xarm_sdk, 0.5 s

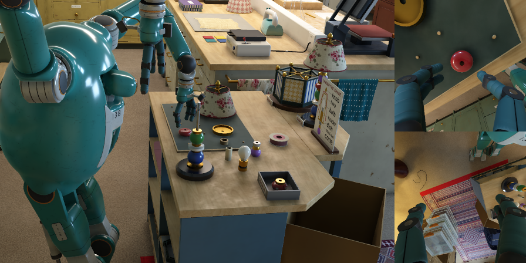R 308 -315 1248, 0 0 -100, 0 100 0, 126, tips 0 -75 146, 12 74 147, -12 74 147. L 304 398 828, 0 0 -100, -39 -92 0, 64, tips 0 41 145, 12 -40 146, -12 -40 147. Base. Camera 533 -1457 1651, -8 90 -42, 99 12 6
right.set_servo_cartesian([307.7, -314.9, 1248.3, -179.9, 0.2, 180.0])
right.set_gripper_position(850)
right.move_thumb(0.0, -74.9, 145.6)
right.move_index(11.5, 73.6, 146.7)
right.move_middle(-11.5, 73.6, 146.7)
left.set_servo_cartesian([303.7, 398.2, 828.3, -179.9, 0.2, -23.1])
left.set_gripper_position(430)
left.move_thumb(0.0, 41.2, 145.3)
left.move_index(11.5, -39.7, 146.4)
left.move_middle(-11.5, -39.8, 146.5)
base.move(0.0, 0.0, 0.0)

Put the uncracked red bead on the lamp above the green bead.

left.set_servo_cartesian([312.7, 390.8, 820.7, -179.9, 0.2, -23.1])
left.set_gripper_position(427)
left.move_thumb(0.0, 41.1, 145.0)
left.move_index(11.5, -40.0, 146.0)
left.move_middle(-11.5, -39.6, 146.5)
base.move(0.1, -0.1, 0.0)
